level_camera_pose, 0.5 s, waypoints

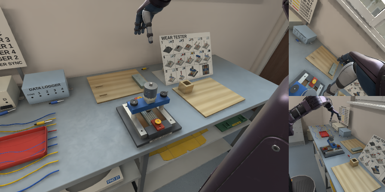R 7 144 518, 0 100 0, -46 0 89, 81, tips 13 -10 103, 18 89 104, 3 90 105, -11 90 102, -24 88 86. Base. Camera 514, 4 61 79, 100 -7 0
R502536380500600500454500589081t500500500i500500500m500500500r500500500l500500500 B500500500

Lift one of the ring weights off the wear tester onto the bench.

B503538487
